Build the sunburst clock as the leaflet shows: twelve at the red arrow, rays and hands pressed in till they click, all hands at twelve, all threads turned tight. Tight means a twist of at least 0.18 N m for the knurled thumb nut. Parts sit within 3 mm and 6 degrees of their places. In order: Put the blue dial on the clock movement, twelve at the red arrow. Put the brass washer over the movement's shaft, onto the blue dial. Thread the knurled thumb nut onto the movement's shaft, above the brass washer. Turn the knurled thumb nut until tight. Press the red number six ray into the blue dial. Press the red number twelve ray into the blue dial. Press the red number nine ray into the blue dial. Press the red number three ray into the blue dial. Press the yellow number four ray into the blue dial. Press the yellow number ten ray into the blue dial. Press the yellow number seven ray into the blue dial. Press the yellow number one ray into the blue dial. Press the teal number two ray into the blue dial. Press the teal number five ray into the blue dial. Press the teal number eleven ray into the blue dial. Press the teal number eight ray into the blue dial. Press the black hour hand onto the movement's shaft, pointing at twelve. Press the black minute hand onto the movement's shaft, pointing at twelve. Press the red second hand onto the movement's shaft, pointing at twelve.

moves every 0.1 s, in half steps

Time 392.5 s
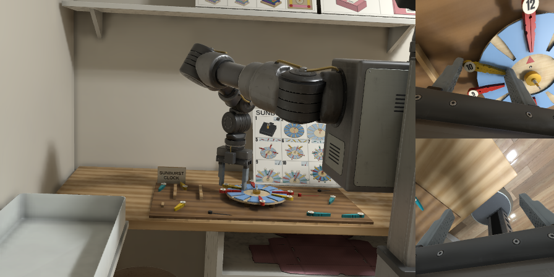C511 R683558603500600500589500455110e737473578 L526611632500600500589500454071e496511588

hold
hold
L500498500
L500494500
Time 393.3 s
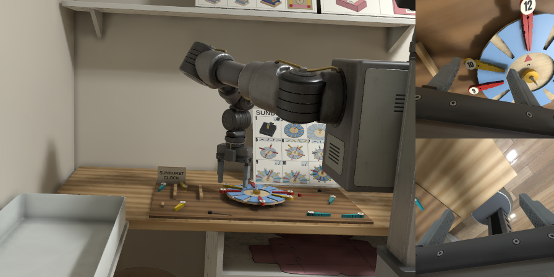C511 R682558603500600500589500455110e737473578 L526608632500600500590500456072e496509588

L500496500500474500460
L500500500500450500460
L500500500500426500465
L498500500500408500500
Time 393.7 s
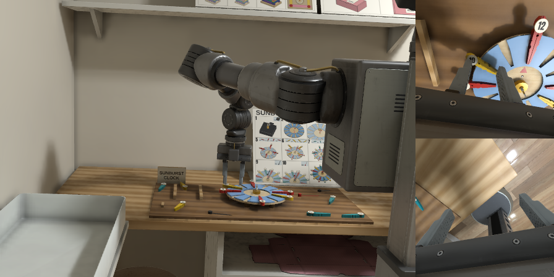C511 R682558603500600500589500455110e737473578 L526608632500600500600500494042e495511587

L498500500500400500500
L500500500500396500500e494510497
L500500500500398500500
L500500500500402500500
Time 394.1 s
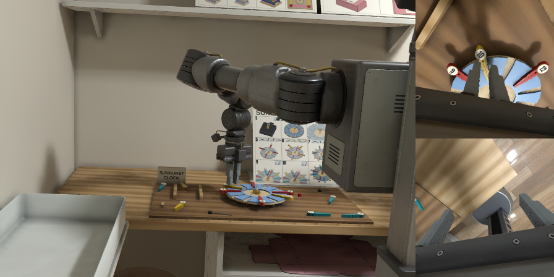C511 R682558603500600500589500455110e737473578 L526608632500600500578500562015e494514587

L500500500500414500500
L498502500500436500500
L498500500500458500485
L500500500500480500500
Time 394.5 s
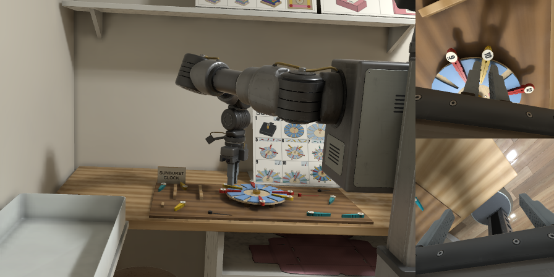C511 R682558603500600500589500455110e737473578 L525608632500600500546500589010e493517586

L502500500500494500500
hold
hold
L500508498
L500518498
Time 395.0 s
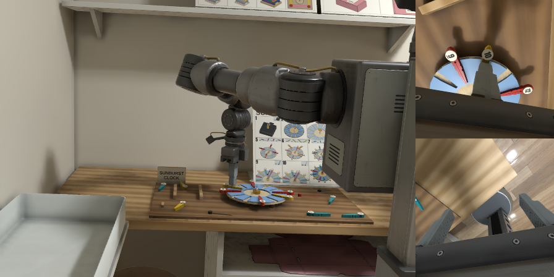C511 R682558603500600500589500455110e737473578 L526609632500600500546500589000e493517586

L500524500
L500524500
hold
hold
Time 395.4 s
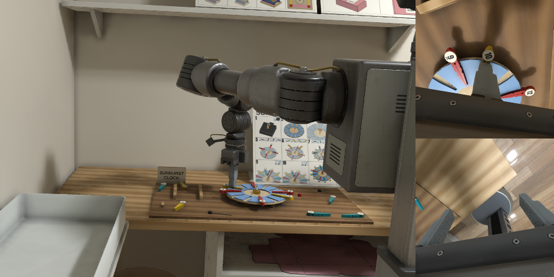C511 R683558602500600500589500455110e737473578 L526610632500600501546499589000e493518586

L498516500
L498510500
L498502500
L500496502500500500523
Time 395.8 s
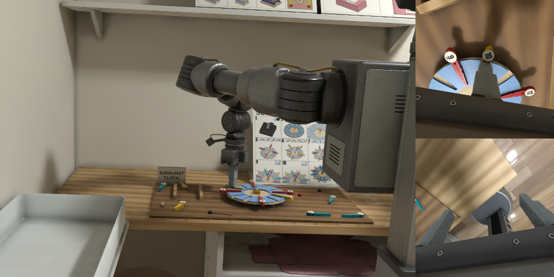C511 R683559602500600500589500455110e737473578 L526610632500600500546500589000e493518586

L500494502
hold
hold
hold
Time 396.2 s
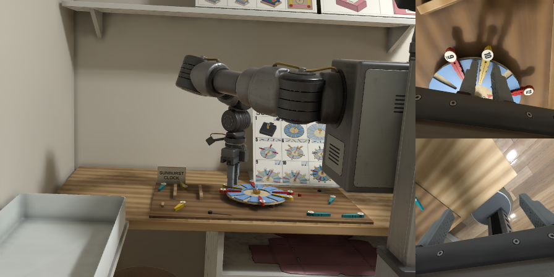C511 R683558603500600500589500455110e737473578 L526609632500600500546500589023e493518586

hold
hold
L500506500
L500510498
L500510498
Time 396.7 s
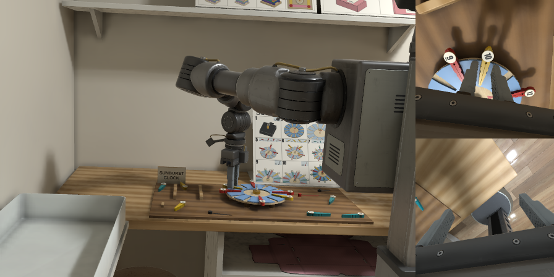C511 R682558603500600500589500455110e737473578 L526611632500600500546500589023e493518586

L500504500500500500484
hold
hold
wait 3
L500496500
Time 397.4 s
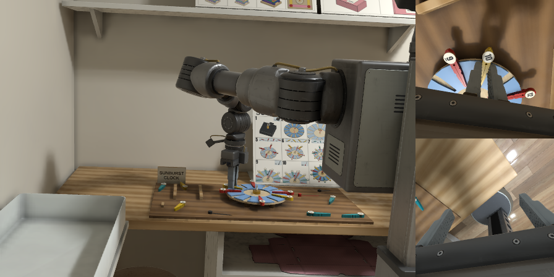C511 R682558603500600500589500455110e737473578 L526611632500600500546500589011e493519586

L500494500
hold
hold
hold
L500500500500500500511
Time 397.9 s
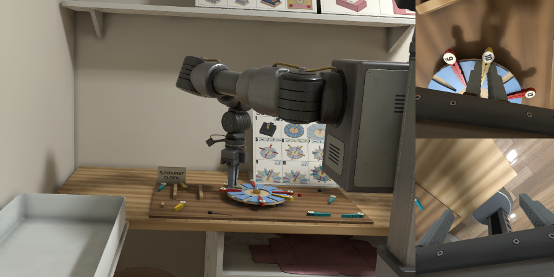C511 R682558603500600500589500455110e737473578 L526610632500600500546500589011e493518586

L500504500
hold
hold
hold
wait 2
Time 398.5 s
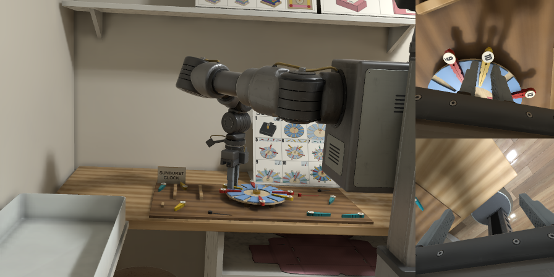C511 R682558603500600500589500455110e737473578 L526611632500600500546500589022e493519586

L496484497
L491470492500494500500e490472490
L468468472500464500500e470464473
L442480447500430500500e446480450
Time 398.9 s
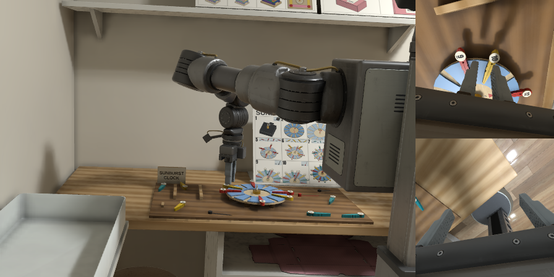C511 R683559603500600500589500455110e737473578 L522606629500600500531500595022e491514584

L421490430498406500500e425496428
L412498422500398498500e425504418
L410500422500396500500e426496410
L412500420500396500500e436496410
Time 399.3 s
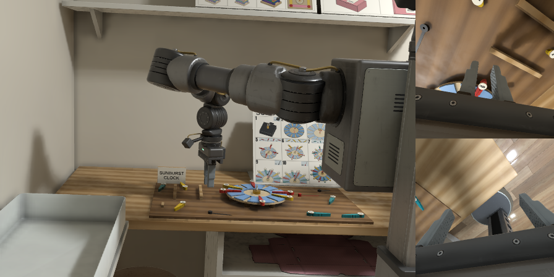C511 R682558603500600500589500455110e737473578 L504605613500600501461499592022e475513568

L414500422498398500500
L414500422498398500500
L423512430498408500500
L437524442500424500500
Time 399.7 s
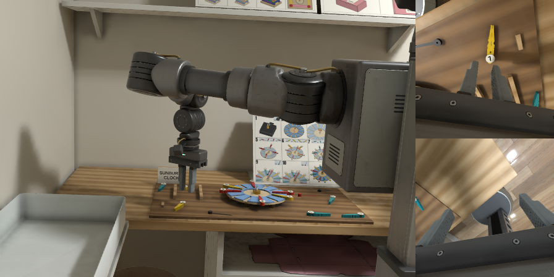C511 R682558602500600500589500455110e737473578 L487607598500600500411500547022e464516549

L463534467500456500500
L488534490500484500500
L500522500
L500508500
